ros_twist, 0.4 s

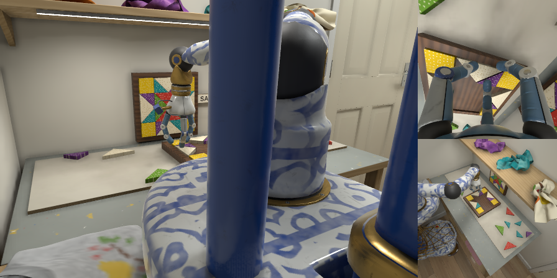R 565 -52 70, 5 2 -100, 99 -16 5, 39, tips 0 -27 147, 24 14 147, -24 14 146. Base. Camera -238 275 339, 84 -45 -29, -47 -88 2

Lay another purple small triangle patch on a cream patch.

twist: {linear: {x: 0.125, y: 0.249, z: -0.001}, angular: {x: -0.05, y: -0.13, z: 1.04}}
gripper: {position: 0.039}
thumb: {thumb_x: 0.000, thumb_y: 0.000, thumb_z: 0.000}
index: {index_x: 0.000, index_y: 0.000, index_z: 0.000}
middle: {middle_x: 0.000, middle_y: 0.000, middle_z: 0.000}
cmd_vel: {linear: {x: 0.000, y: 0.000}, angular: {z: 0.000}}
